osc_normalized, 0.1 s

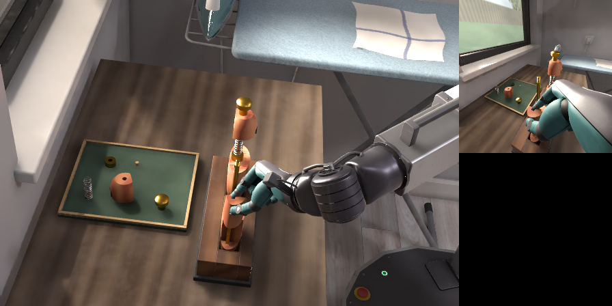R 717 44 187, 59 -15 -80, -24 -97 0, 0, tips 16 33 122, 15 65 123, 7 32 70, -8 28 64, -17 31 56. Base. Camera 1021 770 1053, -26 -68 -69, -96 28 9

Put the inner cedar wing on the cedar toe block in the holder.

[0.000, -0.001, -0.027, 0.000, 0.000, 0.000, 1.00, 0.000, 0.000, 0.000, 0.000, 0.000, 0.000, 0.000, 0.000, 0.000, 0.000, 0.000, 0.000, 0.000, 0.000, 0.000, 0.000, 0.000, 0.000]
